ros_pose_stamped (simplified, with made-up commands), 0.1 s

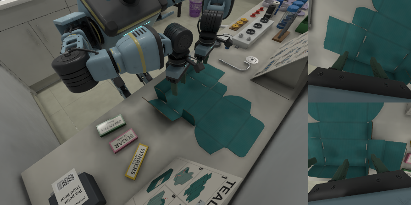R 536 -90 133, 12 3 -99, 24 -97 0, 66. L 514 109 105, 4 0 -100, 16 -99 1, 66. Base. Camera 773 -435 595, -45 38 -81, 70 71 -5
right_pose: {position: {x: 0.5362, y: -0.0899, z: 0.1331}, orientation: {x: -0.991, y: -0.123, z: -0.060, w: 0.005}}
right_gripper: {position: 0.0662}
left_pose: {position: {x: 0.5139, y: 0.1086, z: 0.1054}, orientation: {x: 0.997, y: 0.078, z: 0.021, w: 0.001}}
left_gripper: {position: 0.0661}
base: {forward: 0.0000, left: 0.0000, turn_left: 0.000}

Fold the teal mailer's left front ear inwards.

right_pose: {position: {x: 0.5404, y: -0.0657, z: 0.0919}, orientation: {x: -0.983, y: -0.163, z: -0.082, w: 0.009}}
right_gripper: {position: 0.0702}
left_pose: {position: {x: 0.4860, y: 0.1248, z: 0.1105}, orientation: {x: 0.969, y: 0.247, z: 0.023, w: 0.007}}
left_gripper: {position: 0.0549}
